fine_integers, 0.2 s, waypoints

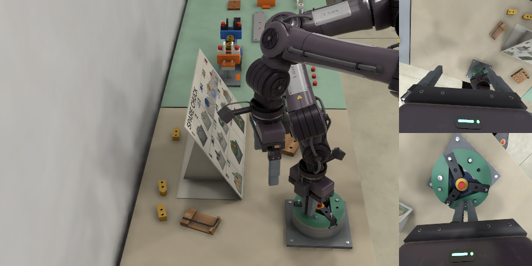R 360 -18 93, 0 0 -100, -48 88 0, 8. L 506 82 367, 0 0 -100, 0 -100 0, 110. Base. Camera 758 979 1161, -10 -79 -61, -98 16 -5
35996,-1767,9318,7735,-30430,21,824,50555,8182,36730,-31408,5,31,11000,0,0,0

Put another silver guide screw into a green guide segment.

36044,-1809,9269,3695,-31167,17,2324,50579,8163,36748,-31401,4,31,11000,-14,2,1
